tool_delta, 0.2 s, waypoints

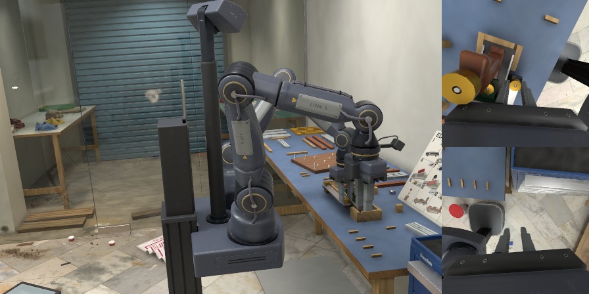R 333 410 984, 0 100 0, 27 0 -96, 23. L 423 572 1446, 0 100 0, -95 0 -32, 24. Base. Camera 1499, -1 24 97, 100 6 0

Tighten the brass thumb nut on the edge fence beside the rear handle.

R500500500500500500500 L500499500500500465515 B500500500
